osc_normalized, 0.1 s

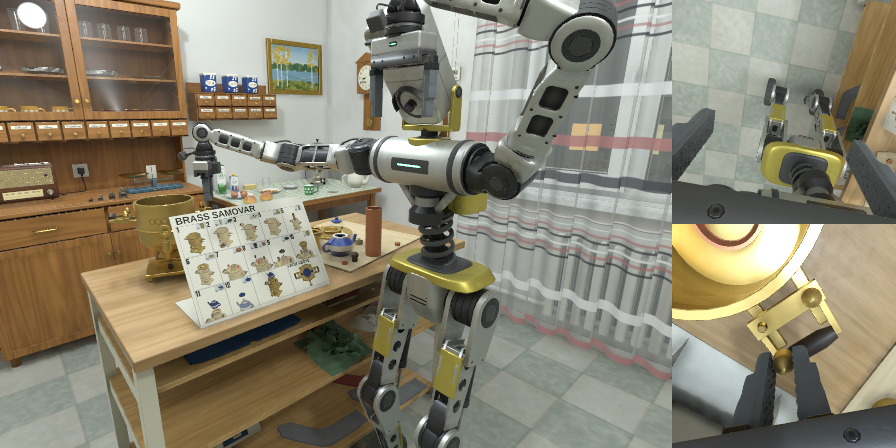R 379 -639 259, 0 0 -100, -62 -78 0, 16. L 307 148 528, 0 0 -100, 0 -100 0, 110. Base. Camera 854 654 524, -60 -76 -27, -78 62 -1

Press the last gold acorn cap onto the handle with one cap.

[0.048, -0.001, -0.025, 0.000, 0.000, 0.000, 1.00, 0.000, 0.000, 0.000, 0.000, 0.000, 0.000, -1.00, 0.000, 0.000, 0.000]
